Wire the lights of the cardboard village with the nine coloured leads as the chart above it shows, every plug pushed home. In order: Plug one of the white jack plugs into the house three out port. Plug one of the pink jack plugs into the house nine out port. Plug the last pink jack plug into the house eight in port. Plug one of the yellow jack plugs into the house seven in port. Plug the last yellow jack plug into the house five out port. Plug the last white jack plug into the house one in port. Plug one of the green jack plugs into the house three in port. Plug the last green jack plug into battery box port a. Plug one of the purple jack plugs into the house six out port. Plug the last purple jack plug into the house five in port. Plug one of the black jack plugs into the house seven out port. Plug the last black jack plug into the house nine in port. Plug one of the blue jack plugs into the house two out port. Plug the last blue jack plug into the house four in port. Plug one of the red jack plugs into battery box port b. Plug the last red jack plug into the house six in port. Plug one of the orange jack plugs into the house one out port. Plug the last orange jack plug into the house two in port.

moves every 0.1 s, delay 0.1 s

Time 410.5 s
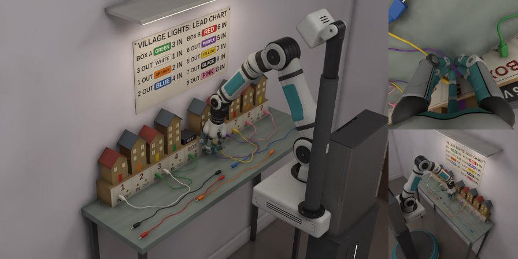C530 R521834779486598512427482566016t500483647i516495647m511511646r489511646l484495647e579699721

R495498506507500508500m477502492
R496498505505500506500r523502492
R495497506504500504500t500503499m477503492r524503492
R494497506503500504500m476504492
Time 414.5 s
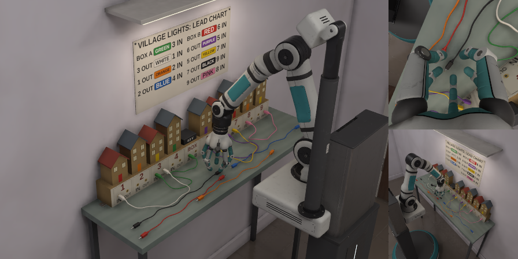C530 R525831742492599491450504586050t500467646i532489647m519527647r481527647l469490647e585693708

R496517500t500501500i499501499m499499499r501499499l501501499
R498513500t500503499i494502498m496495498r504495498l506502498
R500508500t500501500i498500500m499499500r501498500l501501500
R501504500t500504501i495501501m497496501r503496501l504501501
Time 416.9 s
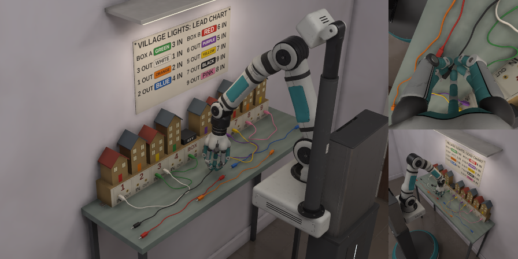C530 R524832743491599491449504586018t500484646i516495646m509513647r490516648l482493648e583693709

R502499501
R506496509500499500500r499493498
R511492518500497500500r499492497l504507497
R518488529501495500500
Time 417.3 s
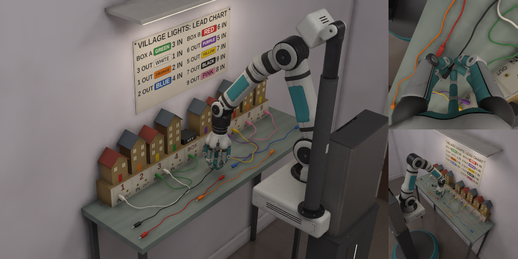C530 R525831746492599490448504585018t500484646i516495646m509513647r490516648l482493648e584693709

R525487538501493500500r499491496l505508497
R529489543501490500500r499491497l505508497
R530492543501487500500r499491497
R530495542502484499500r499490497l506509497
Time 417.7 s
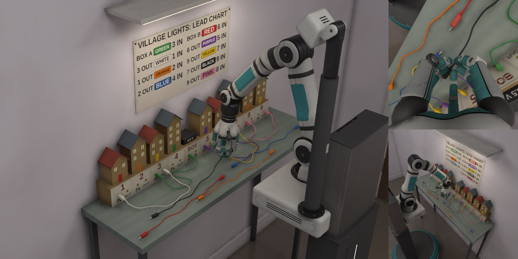C530 R535826762492599490438503578017t500484646i516495646m509513647r490515647l483493647e588693713

R530497542502482499500l506509496
R530499543503479500500r499489496
R529499544503475500500
R528499544503473500500l506510495
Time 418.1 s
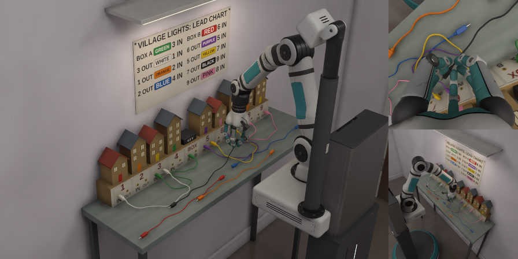C530 R548826781495599491418501557017t500484646i516495646m509513647r490515647l484493647e590695720

R528499543503471500500r499488495
R527500542504470499500
R524502540504469499500l506511495
R520505536503469500500r499488495
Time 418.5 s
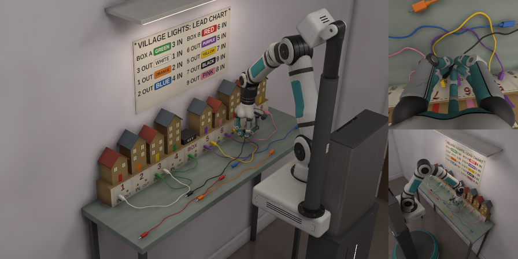C530 R559826800498600494401499516017t500484646i516495646m509513647r491515647l484493647e592699729

R517507532503469500500r499487495
R514509528504469500500l506512495
R510511524504470500500
R505511519503475500500r498486495
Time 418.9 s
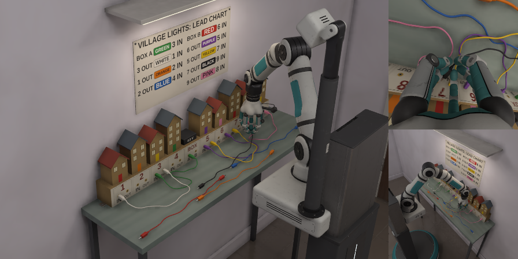C530 R566829814500600497405499470017t500484646i516495646m509513647r491515647l484493647e592704738

R501511515502483500500l506513495
R498509511502491500500
R496507506r498485495
R496503502
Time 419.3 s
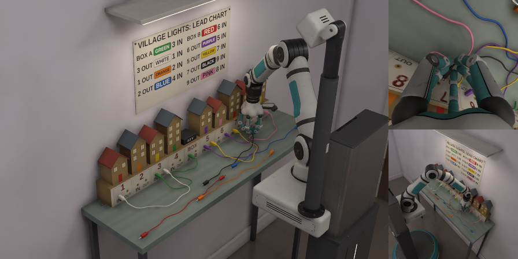C530 R566834820500600500414500450017t500484646i516495646m509513647r491515647l484493647e592708744

R499500500r498485494l507514494
hold
Rr498484494
Rr497484494l507515494
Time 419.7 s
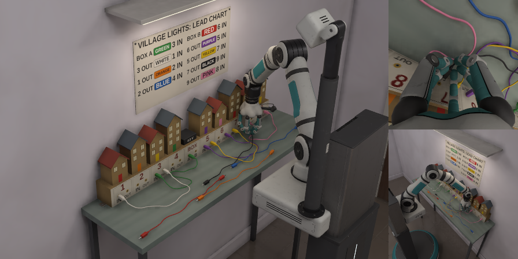C530 R566835820500600500413500450017t500484646i516495646m509513647r491515647l484493647e591709744

hold
R498500501500500501500r497484493
R496501503501499502500l507516493
R496501503502499502500r497483493
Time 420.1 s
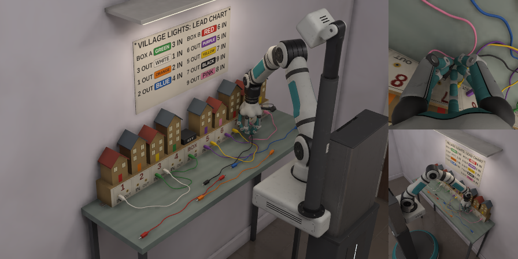C530 R565835821499600500413499450017t500484646i516495646m509513647r491514647l484493647e591709745

R497500502
R498500501l508517493
R499500501
R499499501r497482493
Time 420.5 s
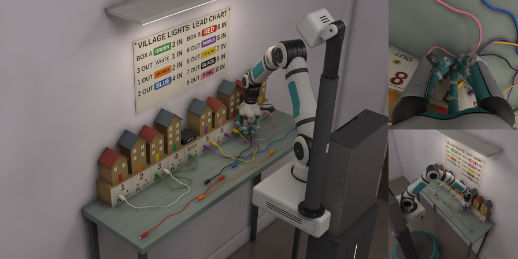C530 R563836822498600502414499449017t500484646i516495646m509513647r491515647l484493647e590709745

R499498501
R499499501r496482493l508518493
Rr496481492
Rl508518492
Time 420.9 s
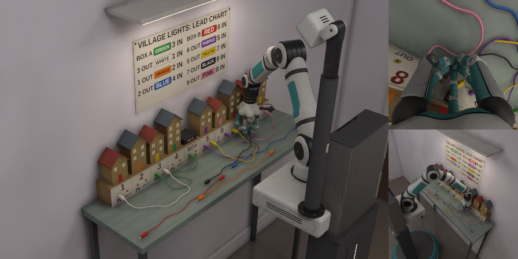C530 R563836823498600502414499449017t500484646i516495646m509513647r491515647l484494647e590710746

hold
hold
R500497500r495480492l507519492
R500496500
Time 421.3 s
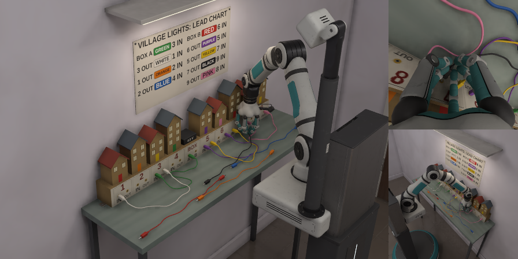C530 R563836823498600502414499449017t500484646i516495646m509513647r491515647l485494647e590710746

R500495500
R500495500
R500494500l507520491
R500494500r495479492
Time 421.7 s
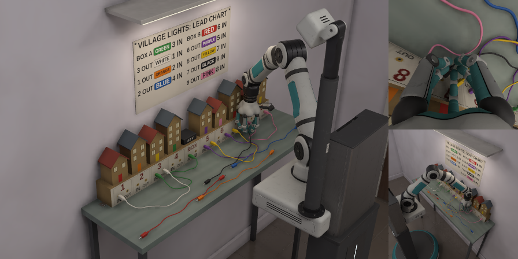C530 R563834823498600502414499449017t500484646i516495646m509513647r491514647l485494647e590710745

R500496500501500501500i500501500
R499498501502500502500
R498499501503500504500r494479491l507521491
R498499502505501506500
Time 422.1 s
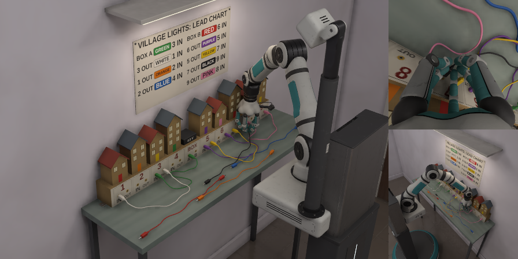C530 R562833823496600503414498449016t500484646i516495646m509513647r491514647l485493646e591709744

R497499503507500507500i499500501r494478491
R496499504508500508500
R497500504508500509500l507522491
R496499504508500509500i499500500r493478491
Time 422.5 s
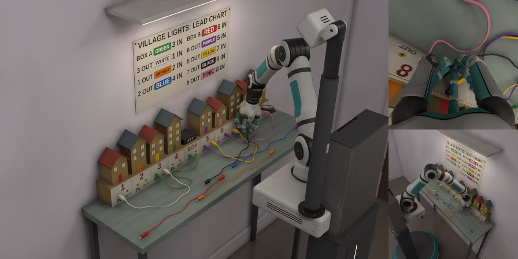C530 R561834824487598512414494449016t500484646i516495647m509513647r493514646l486493646e593707743

R495498505507500507500r491479491l505523492
R495497505506500506500r490479492l504524492
R495497505i498500499r489479492l503525493
R496497506503501503500r488479493
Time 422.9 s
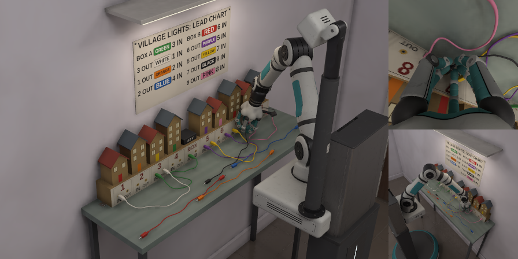C530 R560834825478596519415490448015t500484646i517495648m509513647r494513646l487492645e595705741

R497498504l503525493
R497497503i497500499r488479493l503526493
R497497503502500501500i497500498r487479492l502526492
hold
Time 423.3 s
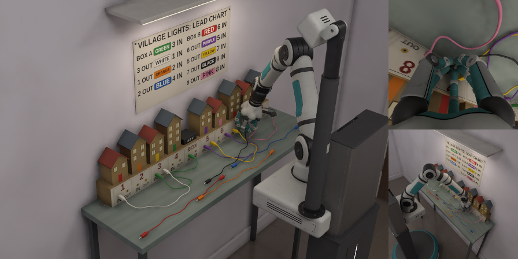C530 R560834825477595520415490449015t500484646i516495647m509513647r493513646l486493646e595705741

Rr486478492l502527492
Rt500499500i498499498m501501500r485479493l500527492
R500498500t500496500i501498498m503504499r482482493l496526492
R504498496t500492501i506497499m505507500r479486494l491525493
R506498495t500490500i511496499m506509500r477490493l488523492
